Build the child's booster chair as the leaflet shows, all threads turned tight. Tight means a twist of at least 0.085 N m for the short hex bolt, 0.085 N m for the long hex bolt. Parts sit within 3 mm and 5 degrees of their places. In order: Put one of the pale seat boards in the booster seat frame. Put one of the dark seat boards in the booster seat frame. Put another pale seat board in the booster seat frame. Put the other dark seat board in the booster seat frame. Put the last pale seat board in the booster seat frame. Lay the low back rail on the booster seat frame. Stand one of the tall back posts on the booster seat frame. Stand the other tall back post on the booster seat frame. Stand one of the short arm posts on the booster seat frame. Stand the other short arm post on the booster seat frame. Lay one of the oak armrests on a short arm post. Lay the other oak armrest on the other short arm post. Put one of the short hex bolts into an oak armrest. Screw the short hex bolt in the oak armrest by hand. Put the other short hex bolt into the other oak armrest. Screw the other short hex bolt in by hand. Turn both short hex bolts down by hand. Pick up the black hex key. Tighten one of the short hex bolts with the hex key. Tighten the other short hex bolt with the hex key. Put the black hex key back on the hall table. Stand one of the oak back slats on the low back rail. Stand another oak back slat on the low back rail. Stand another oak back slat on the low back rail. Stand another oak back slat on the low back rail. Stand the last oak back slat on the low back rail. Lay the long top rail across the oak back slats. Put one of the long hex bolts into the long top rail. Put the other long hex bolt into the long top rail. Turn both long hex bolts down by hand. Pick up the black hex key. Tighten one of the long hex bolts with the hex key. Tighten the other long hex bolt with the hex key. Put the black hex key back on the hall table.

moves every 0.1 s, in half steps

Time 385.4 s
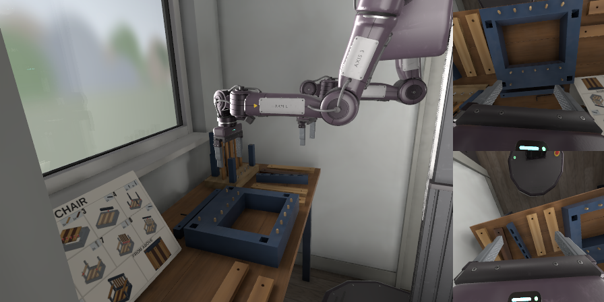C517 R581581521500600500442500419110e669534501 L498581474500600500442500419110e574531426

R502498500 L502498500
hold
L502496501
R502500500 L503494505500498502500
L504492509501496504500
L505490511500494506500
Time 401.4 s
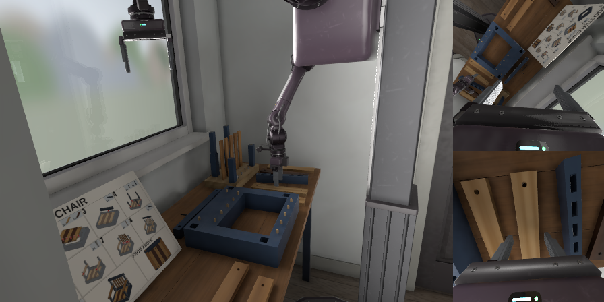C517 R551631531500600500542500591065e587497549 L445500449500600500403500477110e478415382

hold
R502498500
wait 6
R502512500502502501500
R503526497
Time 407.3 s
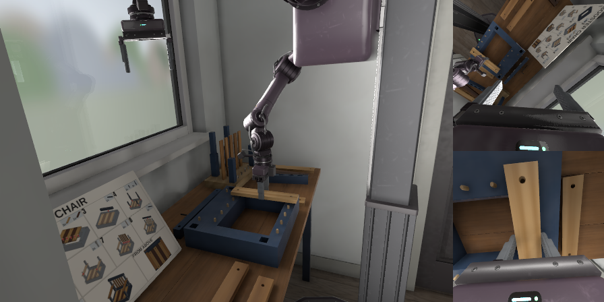C517 R528621481500600501542500591050e564506531 L445500449500600500403500477110e478415382

R502508500
R502506500
R502506500
R502504500
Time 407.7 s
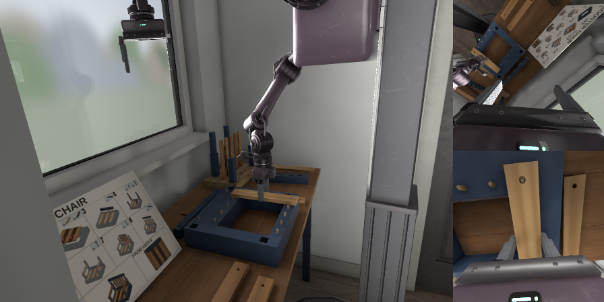C517 R528623481500600501542499591050e563507530 L445500449500600500403500477110e478415382

R502498500
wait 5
R502498500500500500513
hold
hold
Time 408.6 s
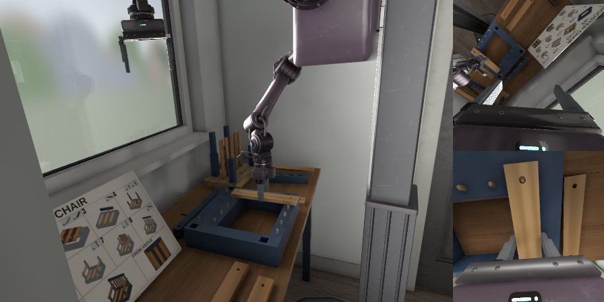C517 R528623481500600501542499591050e563507530 L445500449500600500403500477110e478415382

hold
hold
R504484501
R504466501
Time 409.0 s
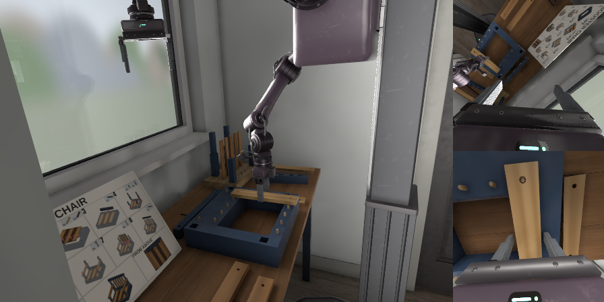C517 R528622481500600501542499591063e564507531 L445500448500600500403500477110e478415382

R508460515
R515460535
R526474560500502500500
R533496582
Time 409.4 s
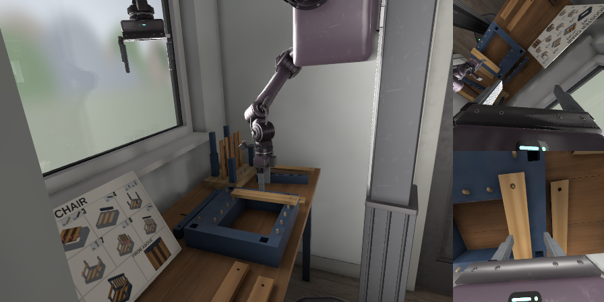C517 R531613488499600501543499590063e568501539 L445500448500600500403501477110e478415382

R540508593498502500500
R539510595498502500500
R541510595500502500500
R538510593500502500500
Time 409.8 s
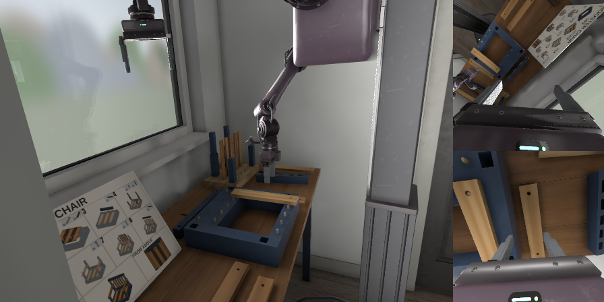C517 R539616509499600500544500590063e580495548 L446500449500600500403500477110e478415382

R538510593500502500500
R538510593500502500500e536474522
R538508593500502500500
R538508593500504500500
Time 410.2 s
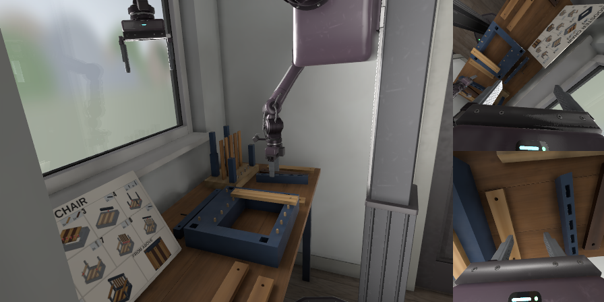C517 R547618530500600500545500589063e590490553 L446500449500600500403500477110e478415382

R540510593
R540510593500502500500
R540508591
R538508592500502500500
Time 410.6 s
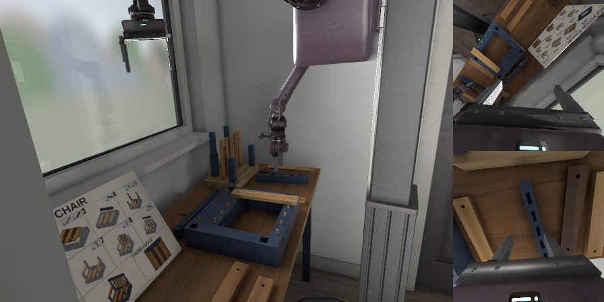C517 R555620549500600500547501588063e597487555 L446500449500600500403500477110e478415382

R538508593
R536508592502502500500
R534516586502504500500
R531526575
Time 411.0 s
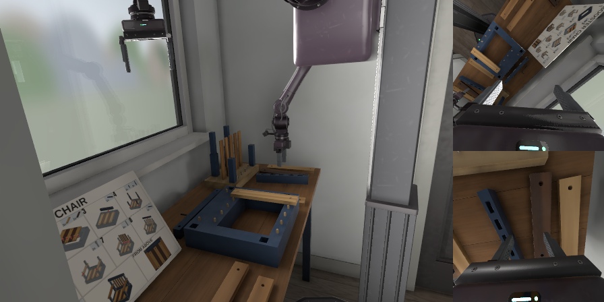C517 R565623572500600500549500587063e598488555 L446500449500600500403500477110e478415382

R521532548
R509536518
R502526500
hold
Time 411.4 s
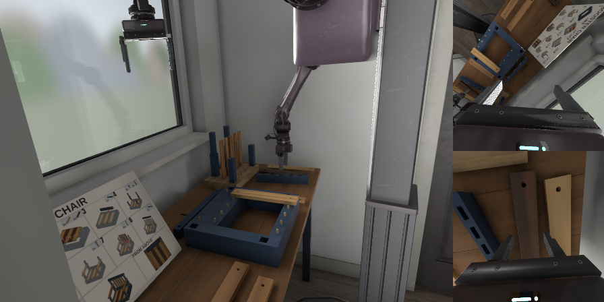C517 R567631579500600500549500587063e594495551 L446500449500600500403500477110e478415382

R500498498
hold
hold
hold
hold
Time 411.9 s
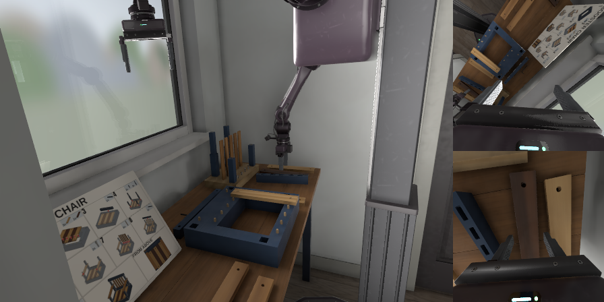C517 R567631579500600500549500587063e594496551 L446500449500600500403500477110e478415382

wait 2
R501500498
R501514496
R501528496500502500500
R501532496
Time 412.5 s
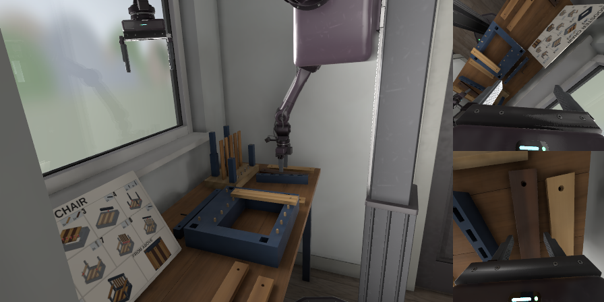C517 R567635578500600500550500587063e592499548 L446500449500600500403500477110e478415382

R501528498
R501516498
hold
hold
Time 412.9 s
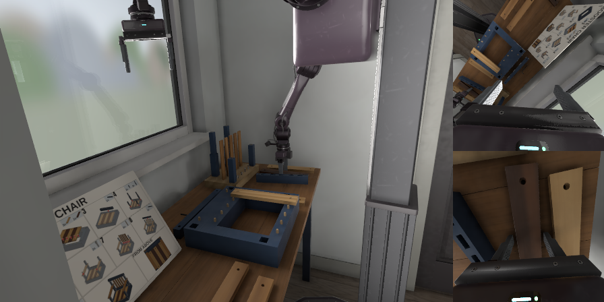C517 R567639578500600500550500587063e590504545 L446500449500600500403500477110e478415382

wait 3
R501496498500500500460
R501496496500500500460
R501498496500500500460
hold
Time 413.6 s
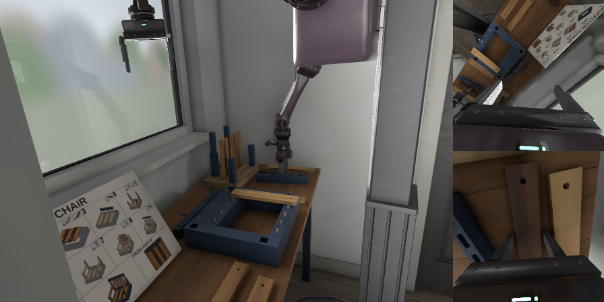C517 R567639578500600500550500587063e590504545 L446500449500600500403500477110e478415382

hold
R501496498500500500460
R501496498500500500490
R502496500500500500490
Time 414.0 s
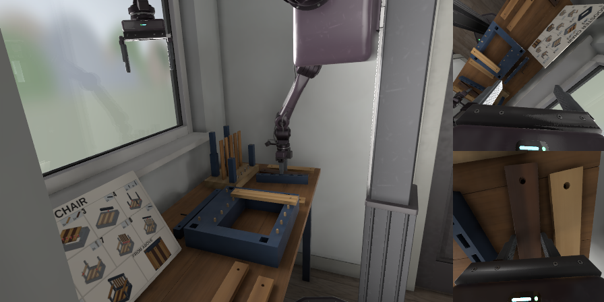C517 R567639578500600500550500587050e590504545 L446500449500600500403500477110e478415382

R502488500500500500490
R501472498
R499452494
R497436488e522438540
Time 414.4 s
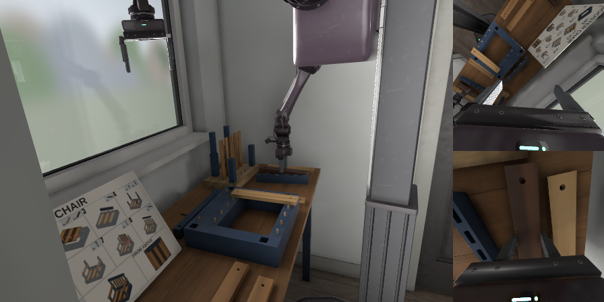C517 R567633578500600500550500587050e593498549 L446500449500600500403500477110e478415382

R490436468
R478448438500498500500
R468462415
R461474403500498500500
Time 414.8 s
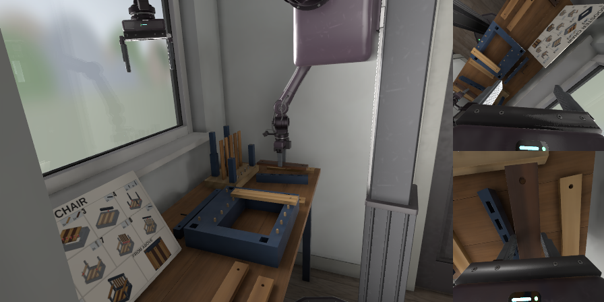C517 R563622566500600500549500587050e599487555 L446500449500600500403500477110e478415382

R459482397500498500500
R461484396500498500500
R460484399498498500500
R459484397498496500500e465510492
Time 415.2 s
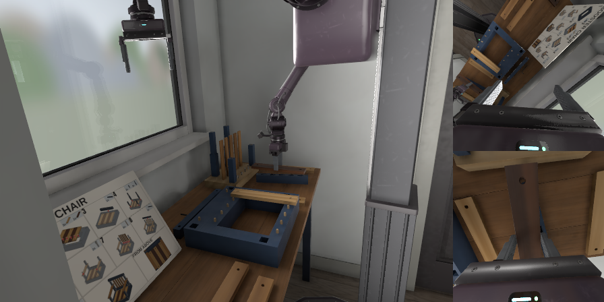C517 R553619544500600500548500588050e596487555 L446500449500600500403500477110e478415382

R461484396e456514489
R462484398500498500500e453518485
R462486398
R462484398500498500500
